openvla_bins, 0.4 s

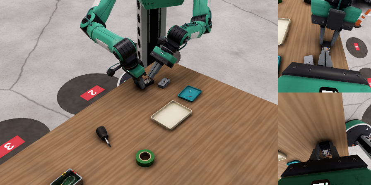R 1 -39 1378, 28 62 74, -60 -48 63, 34. L 53 -76 1392, -55 83 10, -60 -48 64, 2. Camera 1651, -2 -79 -61

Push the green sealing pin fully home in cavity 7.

128 128 128 128 128 128 56 128 132 131 128 128 128 9
